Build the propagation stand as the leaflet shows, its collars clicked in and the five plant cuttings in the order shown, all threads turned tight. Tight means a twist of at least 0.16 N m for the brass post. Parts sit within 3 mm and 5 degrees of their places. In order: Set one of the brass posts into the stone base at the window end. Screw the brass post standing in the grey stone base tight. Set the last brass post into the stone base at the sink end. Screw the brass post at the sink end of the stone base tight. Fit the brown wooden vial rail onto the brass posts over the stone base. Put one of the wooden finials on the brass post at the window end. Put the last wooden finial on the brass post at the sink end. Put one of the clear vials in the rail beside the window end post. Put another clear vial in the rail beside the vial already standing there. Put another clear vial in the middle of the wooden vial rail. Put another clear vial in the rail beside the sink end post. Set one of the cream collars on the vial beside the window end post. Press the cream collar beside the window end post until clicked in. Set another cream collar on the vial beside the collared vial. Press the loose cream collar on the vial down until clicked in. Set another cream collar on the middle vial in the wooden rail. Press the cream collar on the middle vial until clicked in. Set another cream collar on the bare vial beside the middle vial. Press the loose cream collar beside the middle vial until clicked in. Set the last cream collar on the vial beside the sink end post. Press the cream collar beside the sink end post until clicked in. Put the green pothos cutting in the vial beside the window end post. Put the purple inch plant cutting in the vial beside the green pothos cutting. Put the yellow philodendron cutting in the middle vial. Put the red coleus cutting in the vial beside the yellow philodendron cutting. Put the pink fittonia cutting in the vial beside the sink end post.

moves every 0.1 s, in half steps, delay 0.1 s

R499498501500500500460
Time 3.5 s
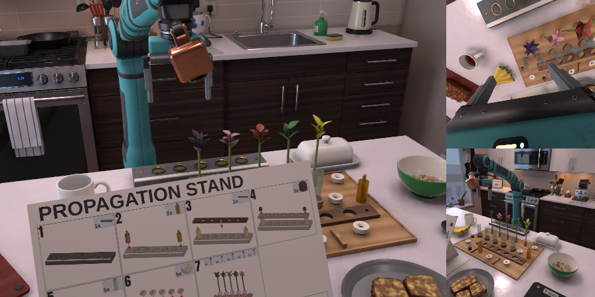C525 R475575475500600500599500515110

R501488499500496500460
R505474489500488503460
R518456464500466511462
R536446430499438521500
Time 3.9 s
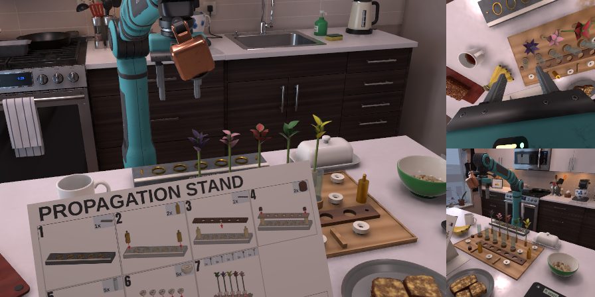C525 R475573474499600500598501519051

R555446393495406531500
R573456365491384538500
R583466347483368541500
R588472338476362540500
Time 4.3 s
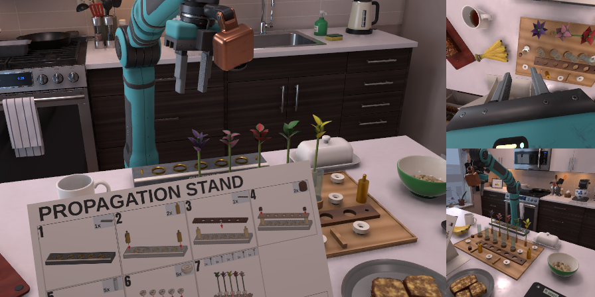C525 R484565457485599493576516563040

R592474334468358536500
R596472332461358529500
R602472332455356521500
R606470333452354512500
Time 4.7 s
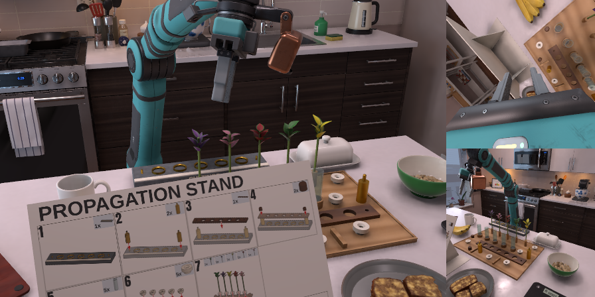C525 R499562431483592463507538592040

R606474339452358504500
R605482349453362494500
R603500360457368487500
R597530372460374481500
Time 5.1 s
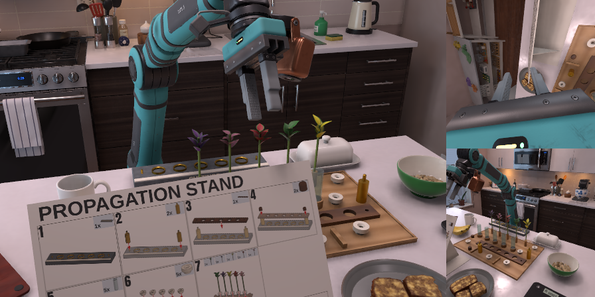C525 R516559405520580443443557560040

R584552392467390480500
R560556422476420482500
R536540454486450486500
R515520481
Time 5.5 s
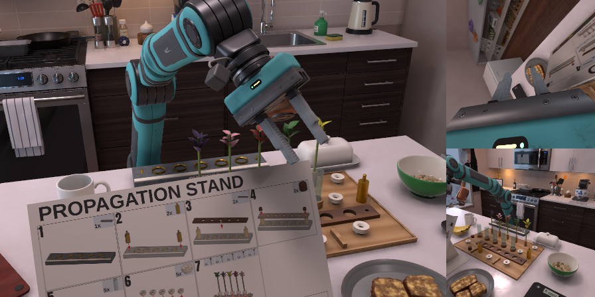C525 R529567388557568453428568512040

hold
hold
R499498501499498499500
R499498501
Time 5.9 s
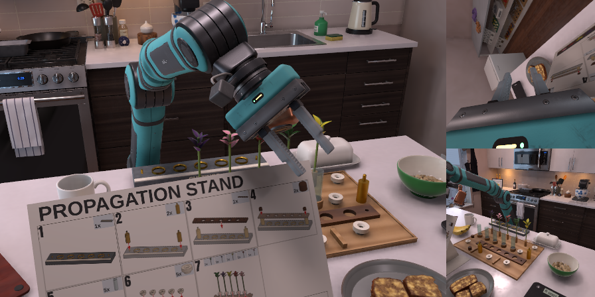C525 R530569387562565456429570505040

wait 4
R496496502
R494494503
hold
R496494504
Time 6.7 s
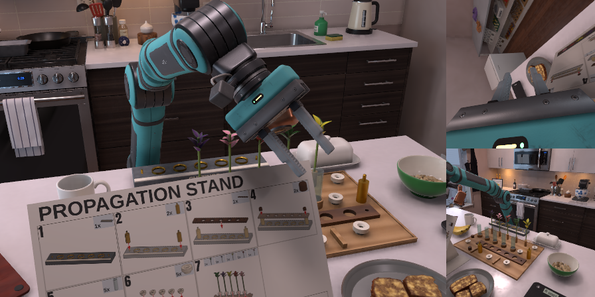C525 R530569387562565456429571505040

hold
hold
R496488507501504501500
R492474514504508504500
R480448536512518511500
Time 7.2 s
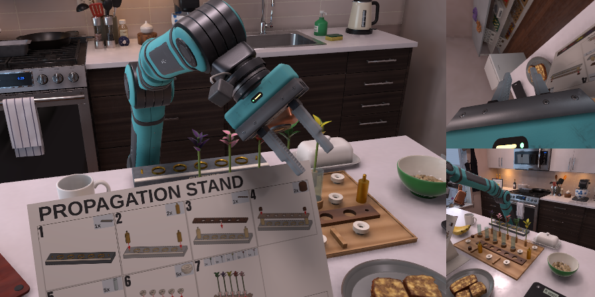C525 R530568387562565456429570505040

R468434560520528519500
R454458589530540529500
R445502613538548536500
R441566629545552537500
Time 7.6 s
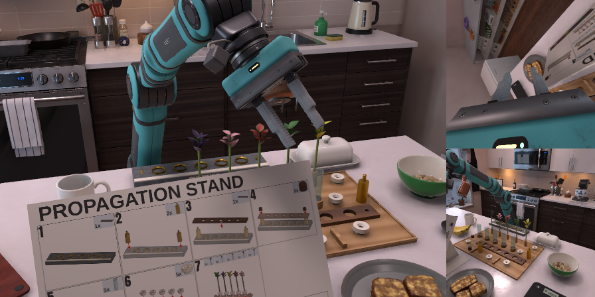C525 R526560395550574455425563520040

R443612639548554537500
R453648643552552536500
R472666642555552533500
R509678621556548528500
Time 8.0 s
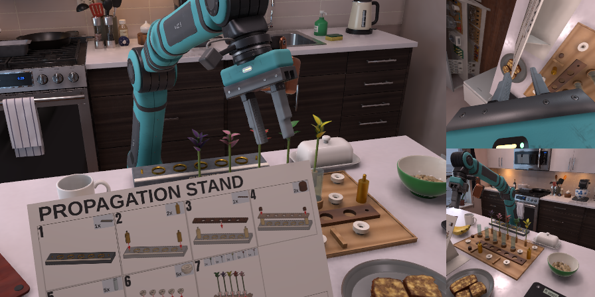C525 R518574415523591465426539555040

R543682597554544524500
R551676574547536520500
R537658560537526513500
R514614546523516508500
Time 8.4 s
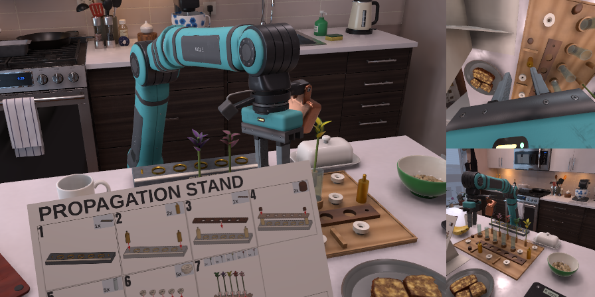C525 R522603431504599490439511579040

R502570530
R499534513
R500516506
hold
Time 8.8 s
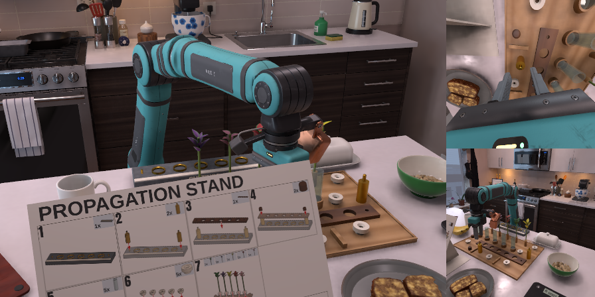C525 R524618437500600499445501584040

hold
hold
R499502501
R499510501503500500500
R499532501
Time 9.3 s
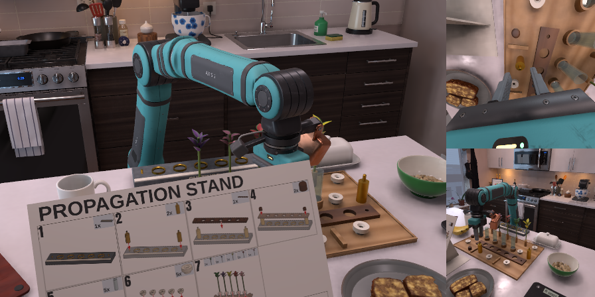C525 R524619437500600500445500583040

R499552499
R497568500500500500500
R497570500
R497556503
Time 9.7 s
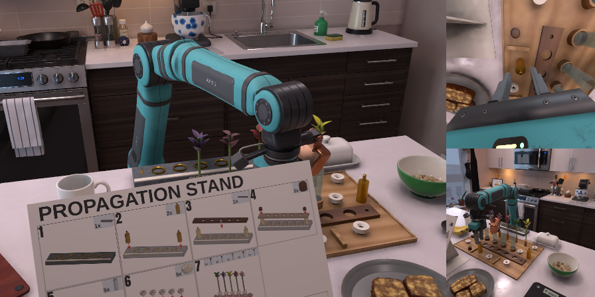C525 R525626437500600501445499584040

R497536503
R497516503
R499504501499500499492
hold
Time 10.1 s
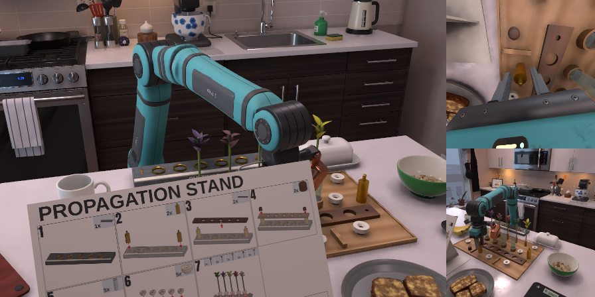C525 R524634437500600501445499584040

R499498501500500500492
hold
R499498501500500500492
hold
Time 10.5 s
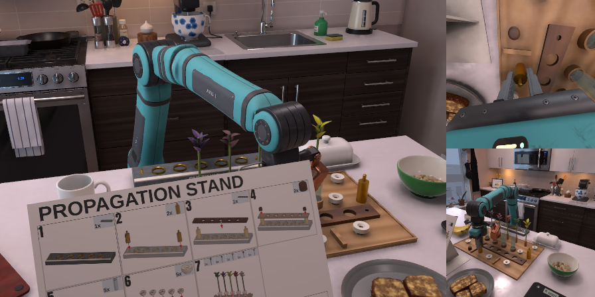C525 R524634437500600501445499584026

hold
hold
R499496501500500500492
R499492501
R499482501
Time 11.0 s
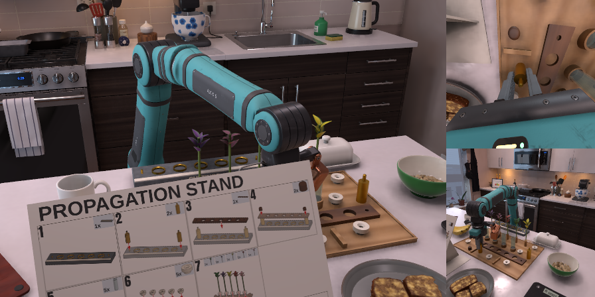C525 R525634437500600501445499584024

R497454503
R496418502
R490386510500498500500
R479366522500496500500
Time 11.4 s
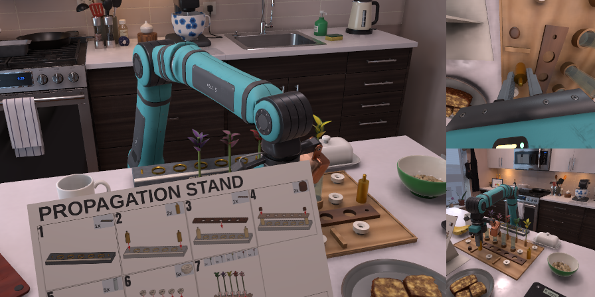C525 R525627437500600500445500583026

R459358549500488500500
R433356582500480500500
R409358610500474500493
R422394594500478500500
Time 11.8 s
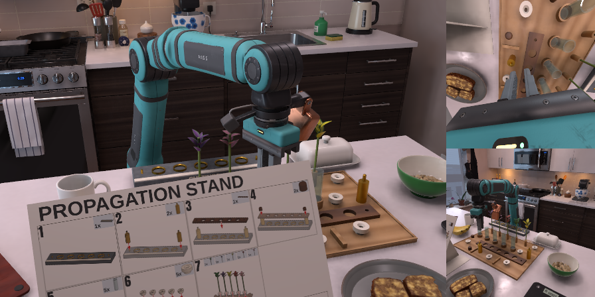C525 R518605445500600500439500579017

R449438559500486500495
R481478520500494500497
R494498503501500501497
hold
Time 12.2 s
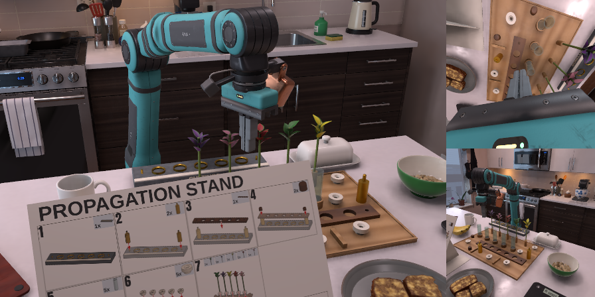C525 R510595454500600500433500574000

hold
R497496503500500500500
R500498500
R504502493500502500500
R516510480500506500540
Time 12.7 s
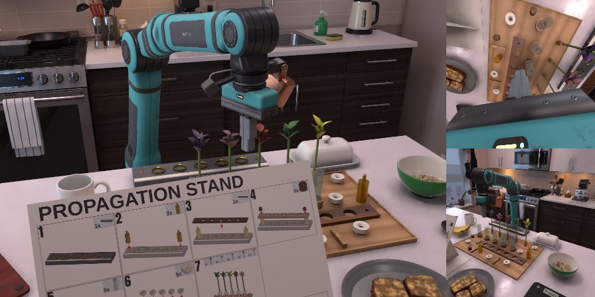C525 R510595454500600500433500575000

R538532451500512500500
R560560425499518499500
R570600412499520499500
R566622419499520499500
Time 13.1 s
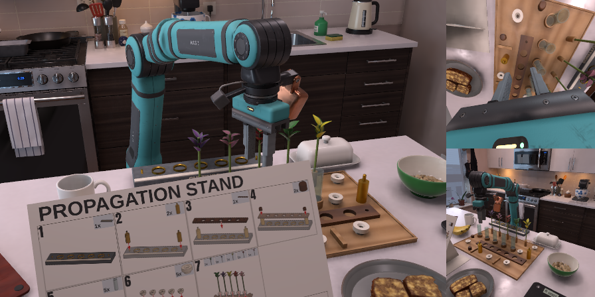C525 R517601446500600500439500579040

R545608447
R525576471499508499500
R508540491
hold
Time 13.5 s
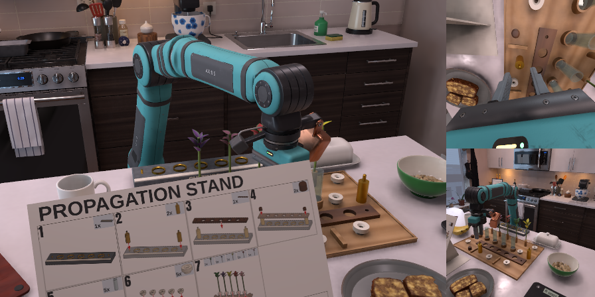C525 R524618437500600500445500583040

hold
R499498501500500500500
hold
hold
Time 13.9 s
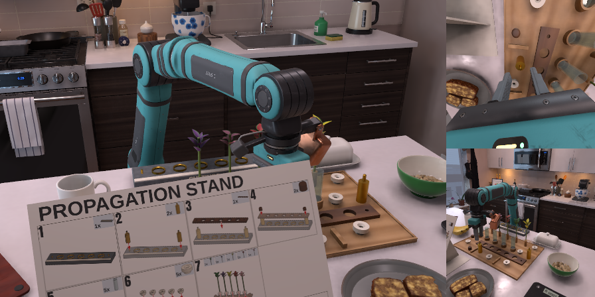C525 R524619437500600500445500583040

R497500500
R497506500
R497524500
R497544500
R499562501
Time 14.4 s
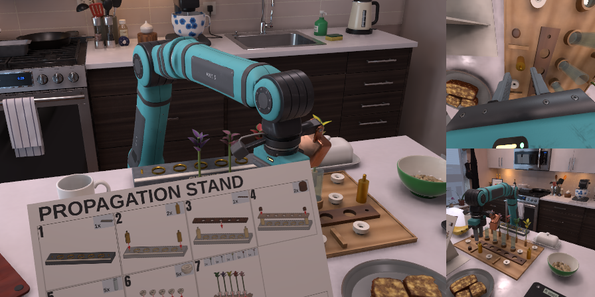C525 R524620437500600500445500583040

R497572503
R497564503
R497546503
hold
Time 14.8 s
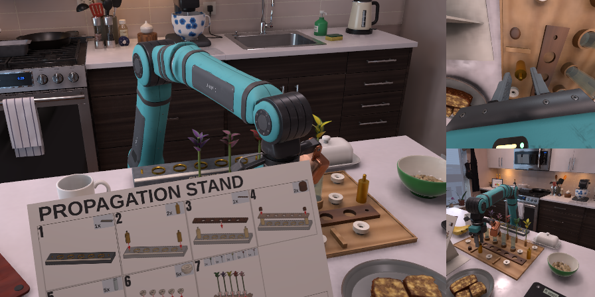C525 R524631437500600500445500583040

R499508501500500500492
hold
hold
R497498500500500500492
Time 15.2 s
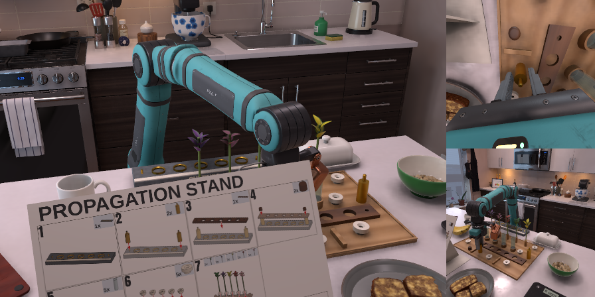C525 R525634437500600500445500583032

hold
R496496502500500500492
hold
hold
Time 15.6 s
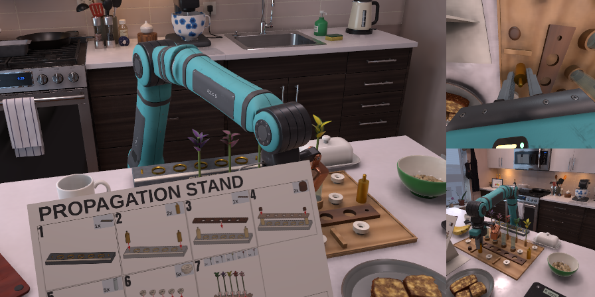C525 R524634437500600500445500583025

hold
R499496501
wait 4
R499486501
R499472501
R497436503
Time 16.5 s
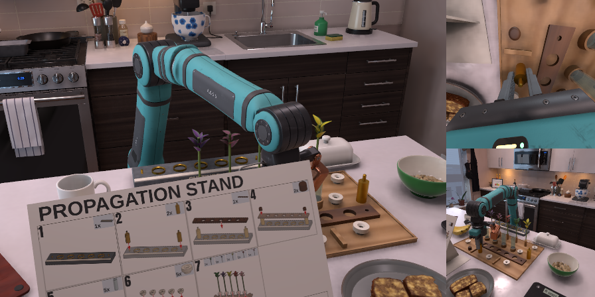C525 R524634437500600500445500583024

R494402506
R486374517500496500500
R471360533500492500500
R445356566500484500500
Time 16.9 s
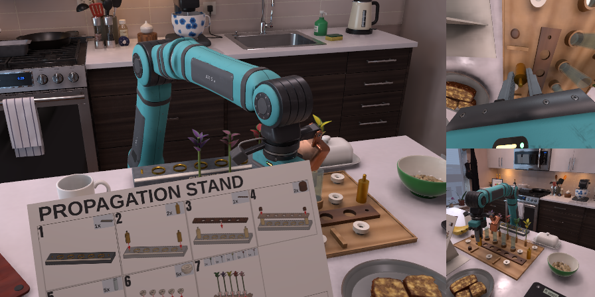C525 R524620438500600500444500583024

R420354595500478500500
R398356621500472500500
R387360633500468500500
R380378637500466500500
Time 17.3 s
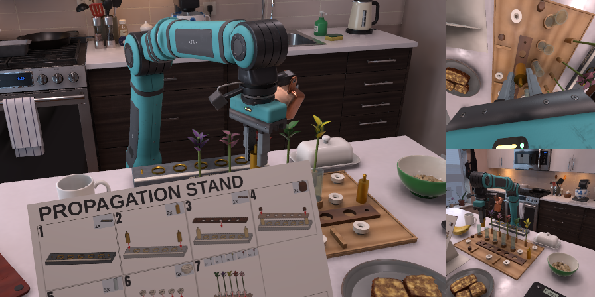C525 R512597452500600500434500575024

R376400639500466500500
R375436637501466501500
R373470636501466501500
R370504633501464501500
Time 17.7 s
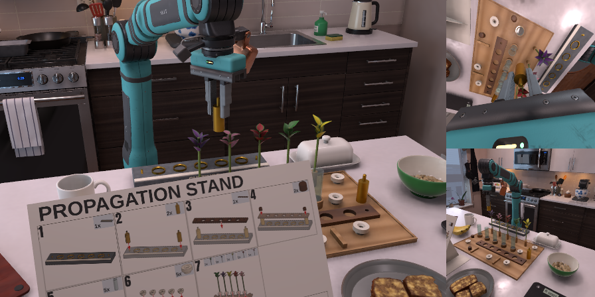C525 R493582474500600499421501562024

R369532632501464501500
R364570628501464501500
R362606622501466501500
R356636614500466500500
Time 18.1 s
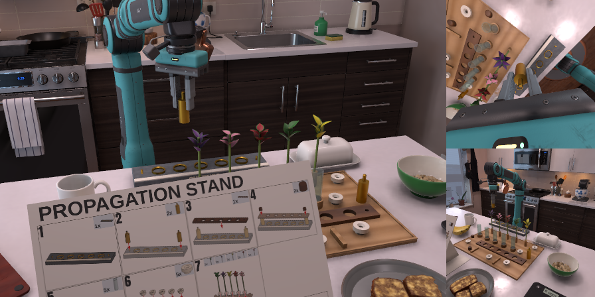C525 R472588495500600500411500545024

R357652604500468500500
R368654584500470500500
R388644559500476503500
R424612536500484503500
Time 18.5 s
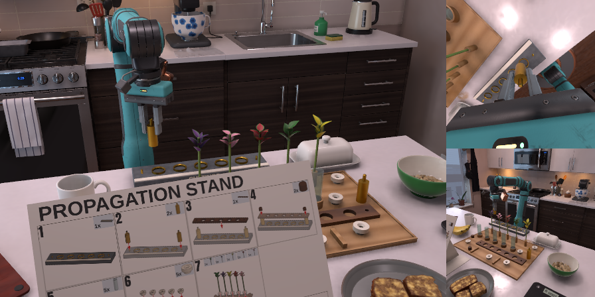C525 R450611511501600500404501528024

R455576518
hold
R492516503
R499504501
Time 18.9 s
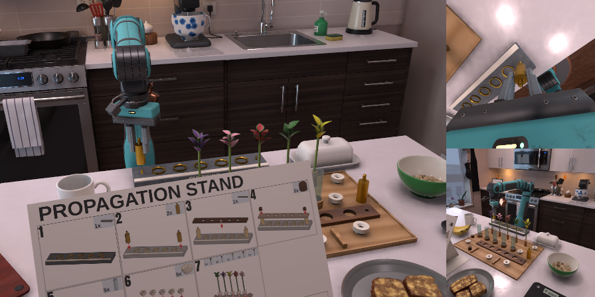C525 R443624514500600500403500523024

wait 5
R501498501
hold
hold
R501502499
R503506494
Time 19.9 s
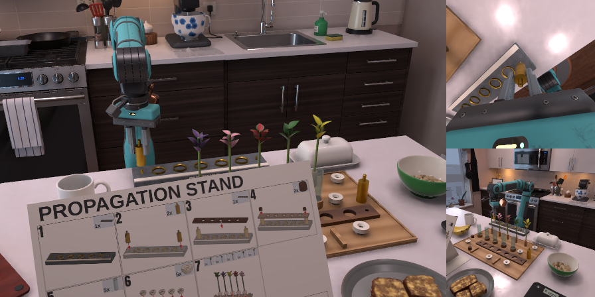C525 R443625514500600500403500523024

R503510494
R500510497
R500508500
R499508501
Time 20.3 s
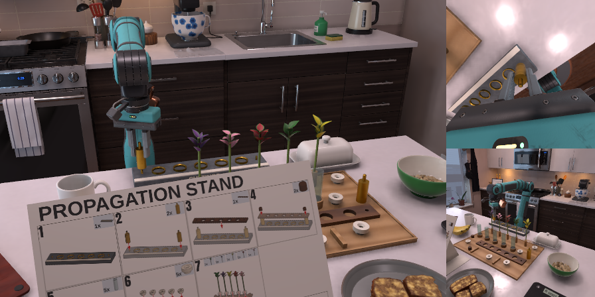C525 R443626513500600500403500523024

R500506503
R500508503
R500508503
R499508501
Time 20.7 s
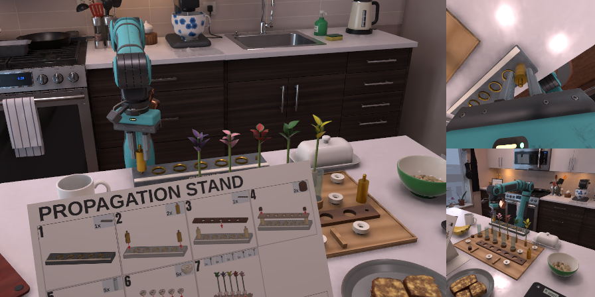C525 R443628513500600500403500523024

R499510501
R501510501
R501506501
hold
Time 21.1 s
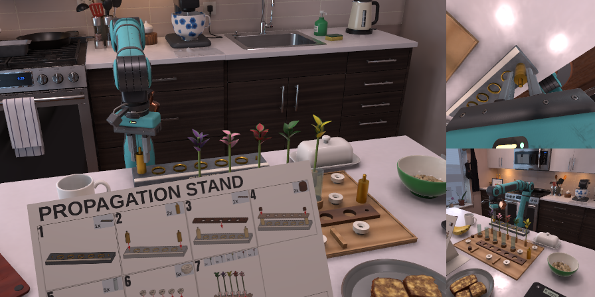C525 R443630513500600500403500523024

hold
R501500501500544500500
R500500503500590500500
R500500503500628500500
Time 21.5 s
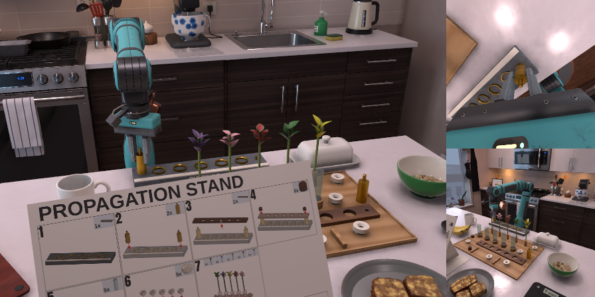C525 R443630513500600500405500532024

R500500503500644500500
R500500503500646500500
R500500503500648500500
R500500503500648500500
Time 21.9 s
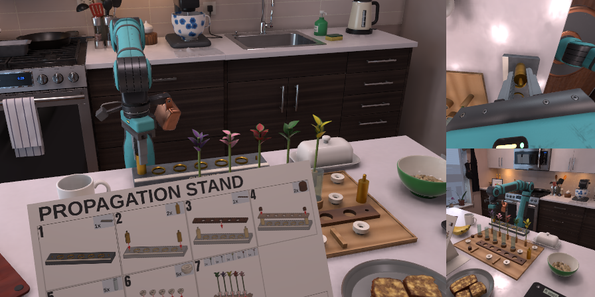C525 R443630513500600500455500589024

R500500503500648500500
R500500503500648500500
R500500503500646500500
R500500503500646500500
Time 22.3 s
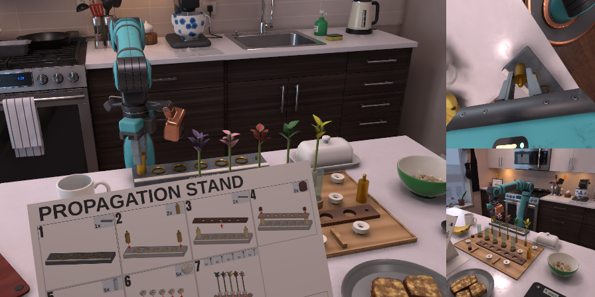C525 R443630513500600500535500594024

R500500503500646500500
R500500503500648500500
R500500503500648500500
R500500503500648500500
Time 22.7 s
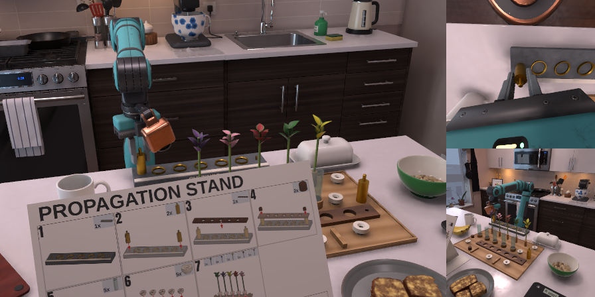C525 R443630513500600500592500539024

R500500503500646500500
R500500503500646500500
R501500501500646500500
R501500501500648500500
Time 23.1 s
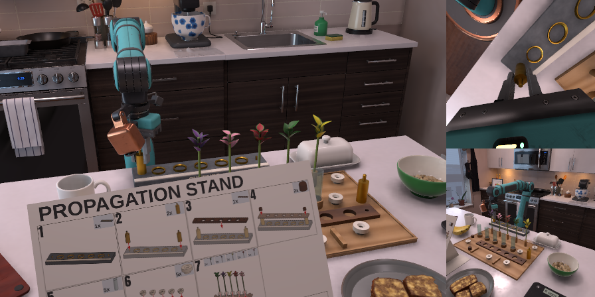C525 R443630513500600500592500460024

R501500501500648500500
R501500501500648500500
R501500501500648500500
R501500501500646500500
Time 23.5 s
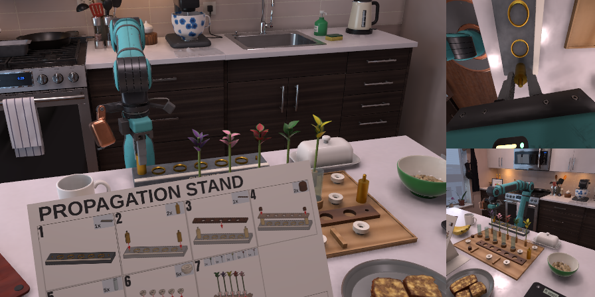C525 R443630513500600500534500406024

R501500501500646500500
R501500501500646500500
R501500501500648500500
R501500501500620500500
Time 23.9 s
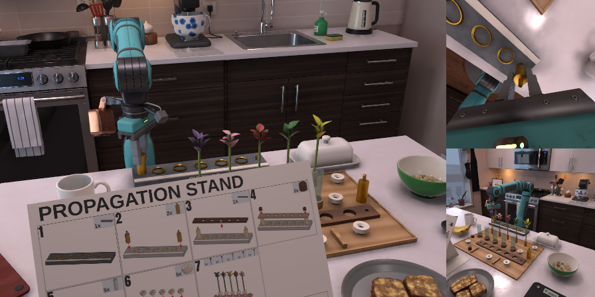C525 R443630513500600500455500411024

R501500501500576500500
hold
hold
hold
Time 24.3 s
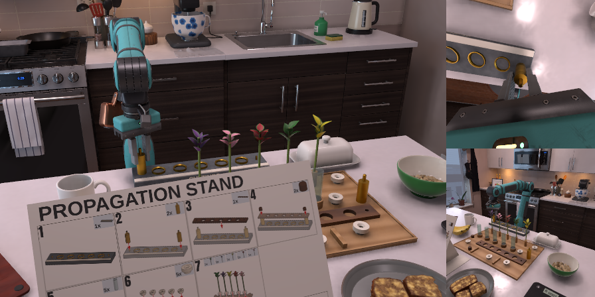C525 R443630513500600500422500438024

hold
R501502501500500500512
hold
hold
R499498501500498500500
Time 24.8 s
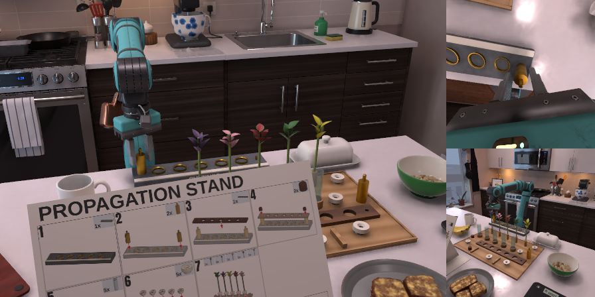C525 R443631513500600500421500439036

R499498501500488500500
R499498501500450500500
R500498503500406500500
R500498503500372500500
